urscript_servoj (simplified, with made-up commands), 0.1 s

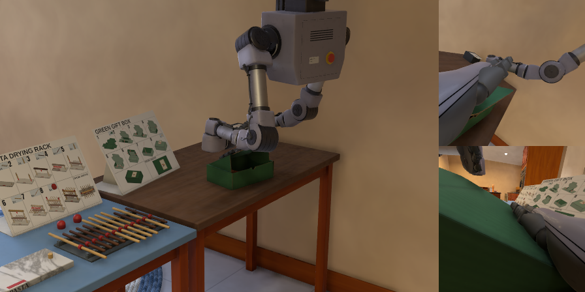R joints 15 -5 57 63 -91 -73, 359 -18 849, -46 49 -74, 32 87 38, 29, tips 56 104 74, 30 143 97, 5 154 102, -20 144 98, -44 122 86. L joints -30 13 121 95 -79 -17, 188 60 1030, -51 -81 -28, -80 56 -19, 28, tips 55 -104 74, 30 -143 97, 5 -151 105, -20 -145 97, -44 -122 85. Torso joints 624. Base. Camera -1565 1703 1707, 74 -61 -28, -64 -77 0
right: servoj([0.2698, -0.0791, 0.9880, 1.0919, -1.5904, -1.2703])
right: rq_move(177)
right: set_thumb([0.056, 0.104, 0.074])
right: set_index([0.030, 0.143, 0.097])
right: set_middle([0.005, 0.154, 0.102])
right: set_ring([-0.020, 0.144, 0.098])
right: set_little([-0.044, 0.122, 0.086])
left: servoj([-0.5269, 0.2350, 2.1161, 1.6559, -1.3711, -0.2995])
left: rq_move(180)
left: set_thumb([0.055, -0.104, 0.074])
left: set_index([0.030, -0.143, 0.097])
left: set_middle([0.005, -0.151, 0.105])
left: set_ring([-0.020, -0.145, 0.097])
left: set_little([-0.044, -0.122, 0.085])
set_torso([0.624])
set_base([0.000, 0.000, 0.0000])

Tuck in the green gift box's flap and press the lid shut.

right: servoj([0.2678, -0.0777, 0.9851, 1.0950, -1.5912, -1.2701])
right: set_index([0.030, 0.142, 0.097])
right: set_middle([0.005, 0.153, 0.102])
right: set_ring([-0.020, 0.142, 0.100])
right: set_little([-0.045, 0.122, 0.086])
left: servoj([-0.4796, 0.1493, 2.1214, 1.5530, -1.5391, -0.2988])
left: rq_move(178)
left: set_thumb([0.055, -0.104, 0.075])
left: set_index([0.031, -0.143, 0.097])
left: set_middle([0.005, -0.154, 0.101])
set_base([0.000, 0.000, -0.0001])
